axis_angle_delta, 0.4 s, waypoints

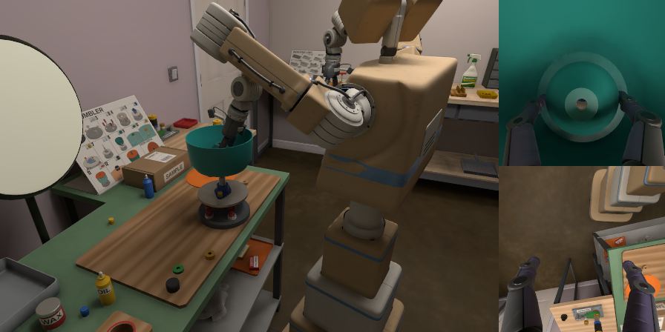R 317 -351 1156, 0 0 -100, 0 100 0, 126, tips 0 -74 146, 0 74 147. L 405 211 1078, 34 14 -93, 38 -93 0, 105, tips 0 61 147, 0 -60 147. Base. Camera -223 863 1495, 56 -70 -45, -79 -62 -1

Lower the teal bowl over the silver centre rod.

right position: 0.0 0.0 0.0
left position: 0.0 0.0 -4.6; rotation: -0.08 -0.46 -0.88 0.1; gripper: 9.0; thumb: 0.0 -3.7 -0.2; index: 0.0 5.5 -0.8
base: 0.0 0.0 0.0
